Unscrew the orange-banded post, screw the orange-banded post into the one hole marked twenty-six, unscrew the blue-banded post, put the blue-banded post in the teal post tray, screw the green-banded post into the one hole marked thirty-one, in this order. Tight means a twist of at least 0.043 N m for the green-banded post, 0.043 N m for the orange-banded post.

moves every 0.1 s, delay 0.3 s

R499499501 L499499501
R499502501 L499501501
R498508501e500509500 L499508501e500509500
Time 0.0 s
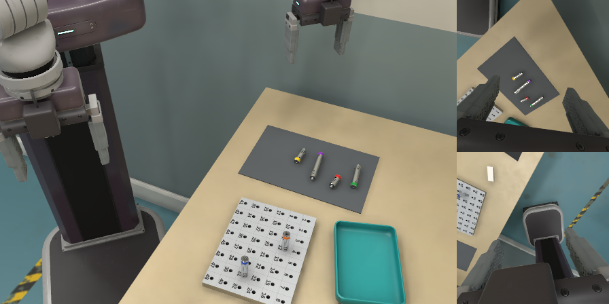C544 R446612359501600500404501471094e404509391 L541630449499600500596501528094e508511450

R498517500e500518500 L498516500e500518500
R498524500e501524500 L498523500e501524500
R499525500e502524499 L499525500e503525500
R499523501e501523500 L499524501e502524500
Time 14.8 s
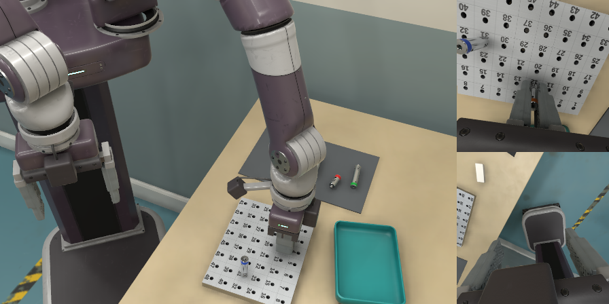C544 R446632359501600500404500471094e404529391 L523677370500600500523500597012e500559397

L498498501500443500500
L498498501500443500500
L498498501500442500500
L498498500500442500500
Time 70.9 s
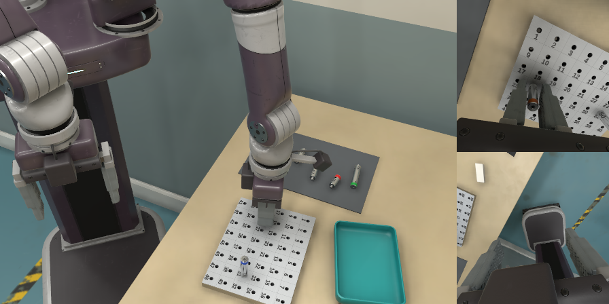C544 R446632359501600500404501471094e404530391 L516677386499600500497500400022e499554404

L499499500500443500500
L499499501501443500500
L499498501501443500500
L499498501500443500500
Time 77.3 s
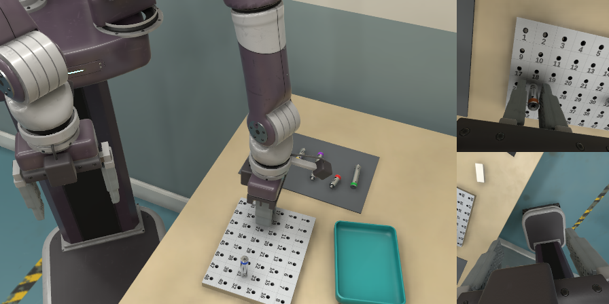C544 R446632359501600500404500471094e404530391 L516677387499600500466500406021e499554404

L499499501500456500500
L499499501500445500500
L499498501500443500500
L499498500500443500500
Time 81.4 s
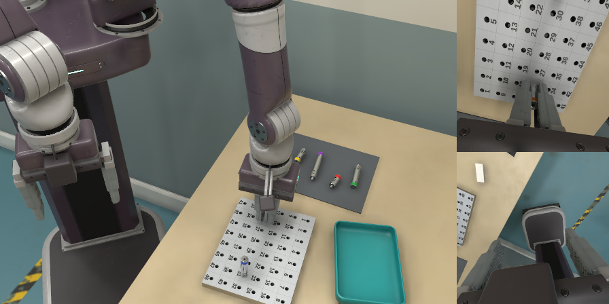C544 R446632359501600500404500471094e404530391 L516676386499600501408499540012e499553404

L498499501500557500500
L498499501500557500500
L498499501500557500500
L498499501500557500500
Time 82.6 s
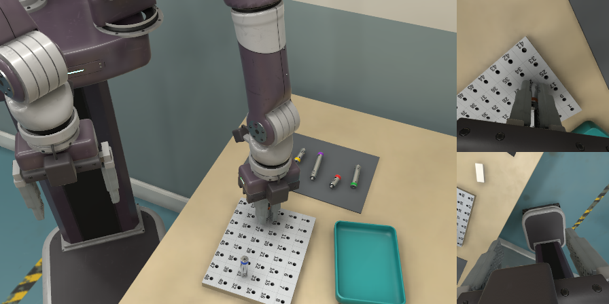C544 R446632359501600500404500471094e404530391 L516677386500600500597500525012e499553404

L499500501500557500500
L499500501500557500500
L499500501500557500500
L499500501500557500500
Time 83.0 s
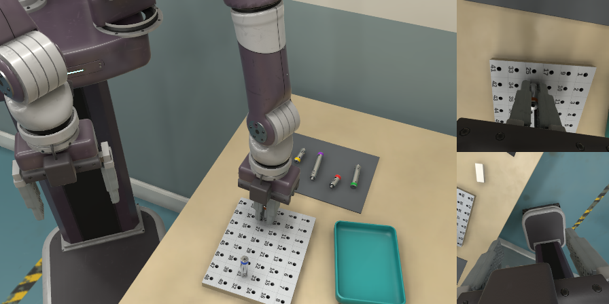C544 R446632359501600500404501471094e404530391 L516677386499600500584501445012e499553404

L499500501500558500500
L498500501500554500500
L498500501500535500500
hold
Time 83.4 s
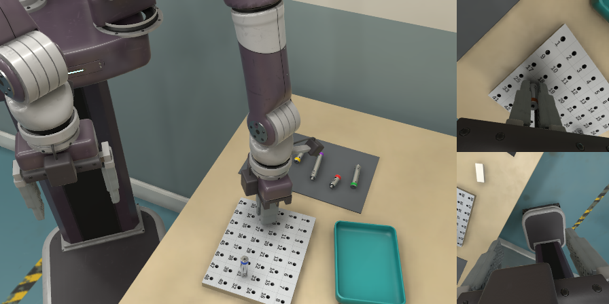C544 R446632359501600500404500471094e404530391 L516677386499600500517501401012e499554404

hold
hold
L499499501500500500526
hold
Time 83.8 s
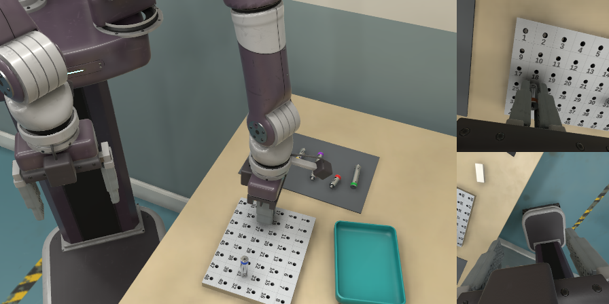C544 R446632359501600500404501471094e404530391 L516677386499600501466500406012e499554404

hold
hold
L499496500
L499492500
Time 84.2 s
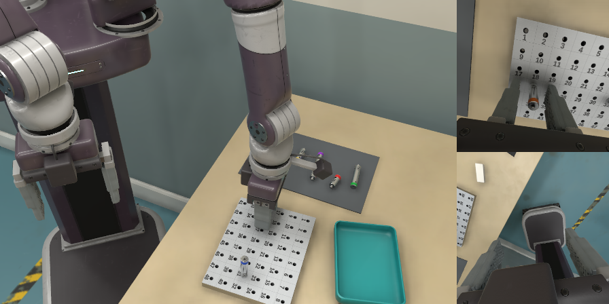C544 R446632359501600500404500471094e404530391 L516677387499600501466500406038e499554404

L499483500
L499473501
L497469497500502500500
L494471490500505500500
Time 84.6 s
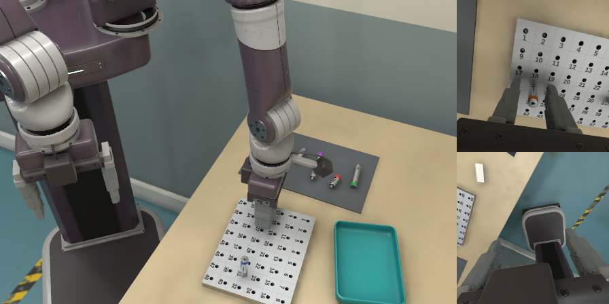C544 R446632359501600500404500471094e404530391 L516675386499600501466500406038e499552404

L491479478500510500500
L487488468500515500500
L484495460500518501500
L483498457500519501500
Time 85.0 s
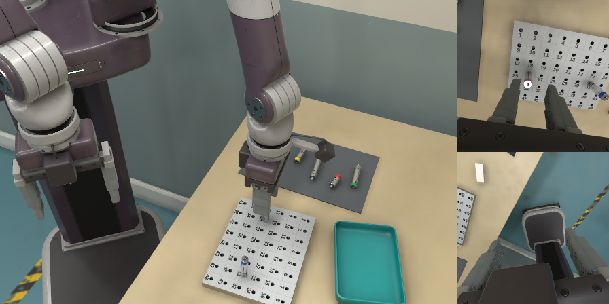C544 R446632359501600500404500471094e404530391 L515663383500600500462500408038e495543406

L483500460499518500500
L485501465499516500500
L488502475499512500500
L493503485499507500500
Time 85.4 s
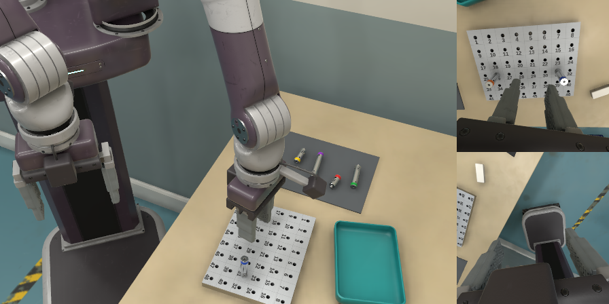C544 R446632358501600500404500471094e404530391 L509661367499600501439500420038e489544399

L497503494
hold
hold
hold
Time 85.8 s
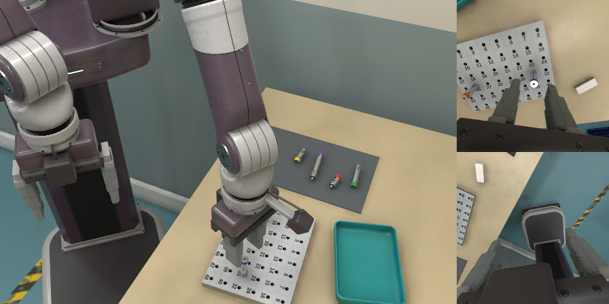C544 R446632359501600500404501471094e404530391 L505663357499600501428500430038e485548393

L499502501
L499506500
L499514500
L499520501
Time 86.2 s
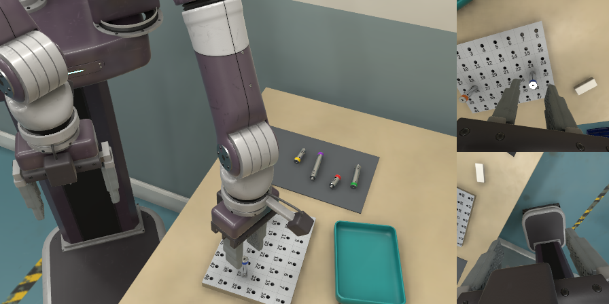C544 R446632359501600500404500471094e404530391 L505663357499600500428500430038e485549393

L499523501
L499522501500500500500
L499516501
L499510501
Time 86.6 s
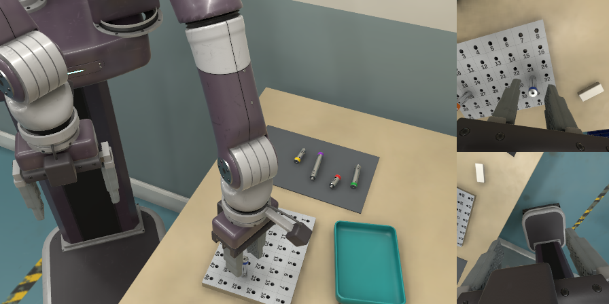C544 R446632359501600500404501471094e404530391 L505670357499600501428500430038e486553392

L499504500
hold
hold
L499498501500500500462
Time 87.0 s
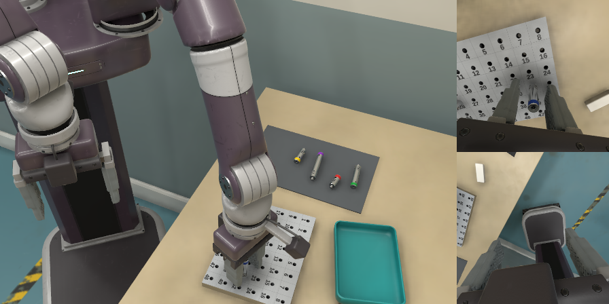C544 R446632359501600500404501471094e404530391 L505677357499600501428500430038e487560390

hold
hold
hold
L499499501500496500500
L499499501500477500500
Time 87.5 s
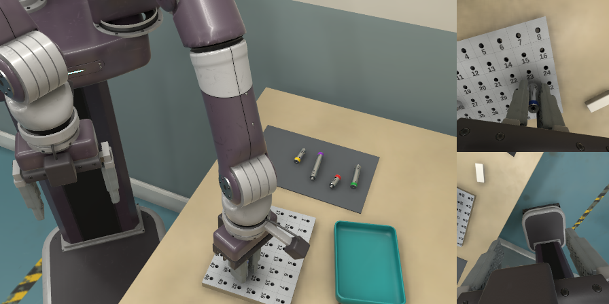C544 R446632359501600500404501471094e404530391 L505677357499600501428500430012e487560390

L499499501500456500500
L499499501500446500500
L499499501500444500500
L499499501501443500500
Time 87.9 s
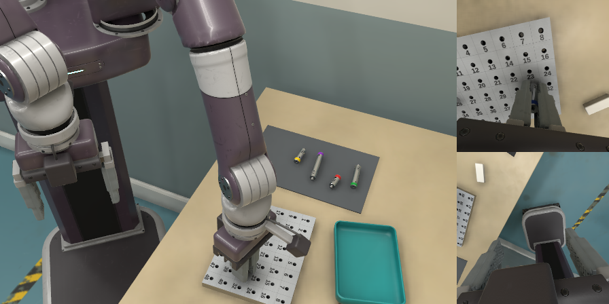C544 R446632359501600500404501471094e404530391 L505677357499600501438500422012e487560390

L499499501501443500500
L499499501500443500500
L499499501500443500500
L499499501501443500500
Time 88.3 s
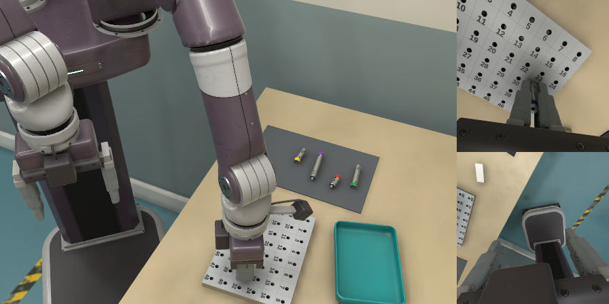C544 R446632359501600500404501471094e404530391 L505677357499600500513501401012e487560390

L499499501501443500500
L499499502500443500500
L499499502500443500500
L498499502501443500500
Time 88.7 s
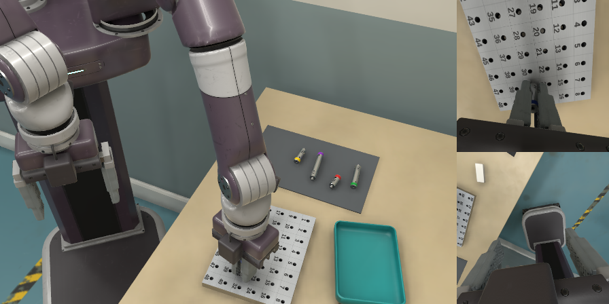C544 R446632359501600500404501471094e404530391 L505677357499600500582501443012e487560390

L498499502501444500500
L498499502500444501500
L498499502500443501500
L498499502501443501500
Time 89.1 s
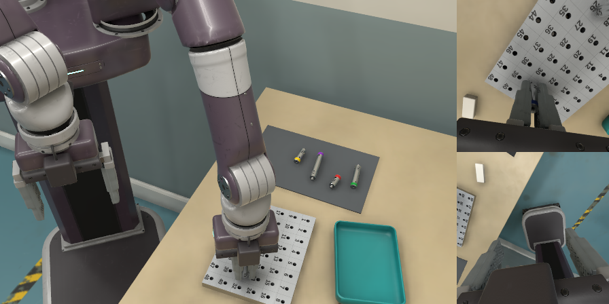C544 R446632358501600500404501471094e404530391 L505677357500600500598500521012e487560390

L498499501501443501500
L498499501500443501500
L498499501500443501500
L498499501500443501500
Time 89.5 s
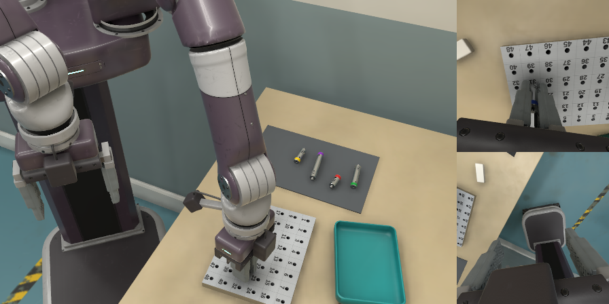C544 R446632359501600500404501471094e404530391 L505677357500600500551500586012e487560390

L498499501500443500500
L498499501500443500500
L498499501500444501500
L498499501500444501500
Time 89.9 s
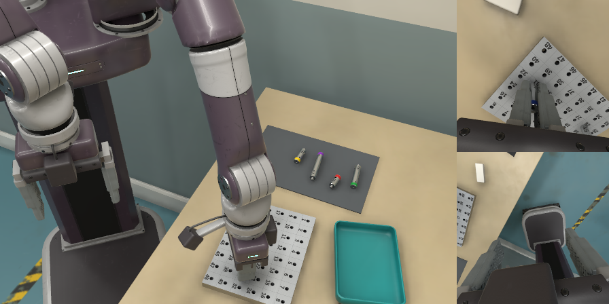C544 R446632359501600500404500471094e404530391 L505677357500600501471499596012e487560390

L498499501500443500500
L498499501500443500500
L498499501500447500500
L498499501500466500500
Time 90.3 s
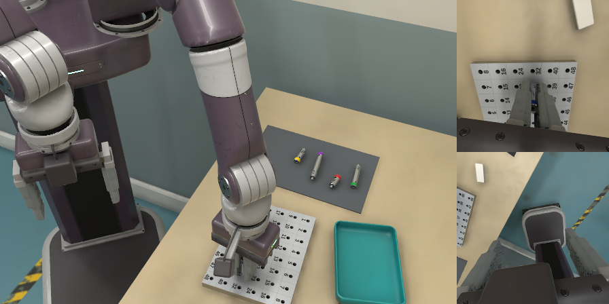C544 R446632359501600500404500471094e404530391 L505677357500600501411499545012e487560390

L498499501500486500500
hold
hold
L499499501500501500510
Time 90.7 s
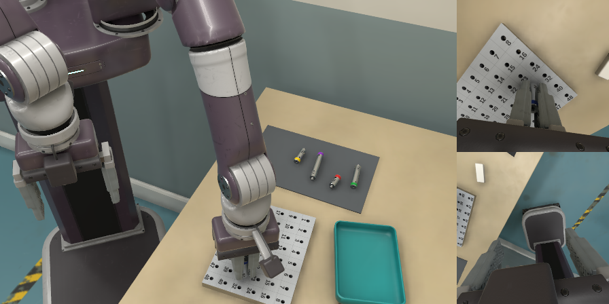C544 R446632359501600500404500471094e404530391 L505677357500600501403500477012e487560390

L499499501500501500509
hold
L499498500
L499498500500504500500
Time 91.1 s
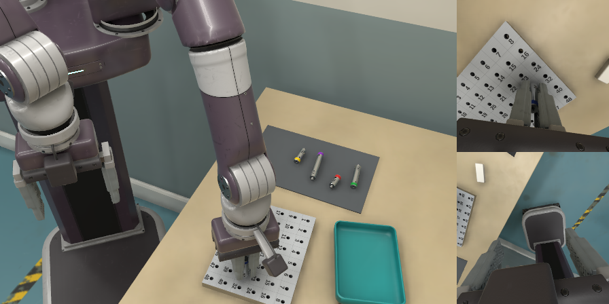C544 R446632359501600500404500471094e404530391 L505677357500600501403500474013e487560390

L499499500500523500500
L499499500500544500500
L499499500500555500500
L499499500499557500500
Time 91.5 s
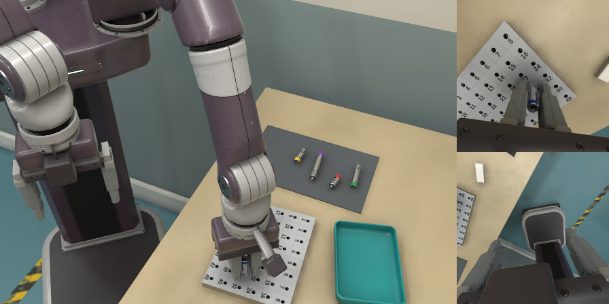C544 R446632359501600500404500471094e404530391 L505676357499600501403500476021e487560390

L499499501499557500500
L499498501500556500500
L499498501500557500500
L499499501500557500500
